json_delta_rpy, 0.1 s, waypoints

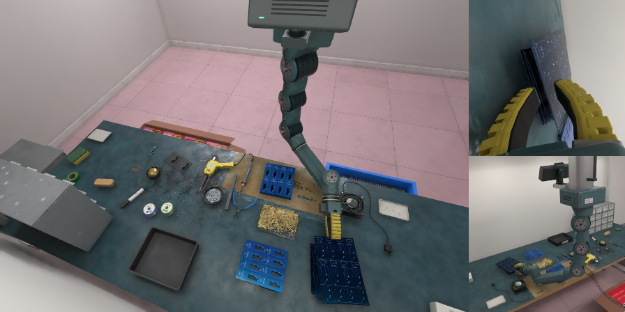R 423 285 39, 91 25 -33, 31 9 95, 25. Base. Camera 790 75 913, -56 -27 -78, -36 93 -6

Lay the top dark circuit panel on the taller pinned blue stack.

{"arm": {"position": {"x": 21.9, "y": 6.0, "z": -0.8}, "rotation": {"roll": 0.1, "pitch": 0.8, "yaw": -0.2}, "grip": 0.26}, "base": {"forward": 0.1, "left": -0.5, "turn_left": 0.0}}
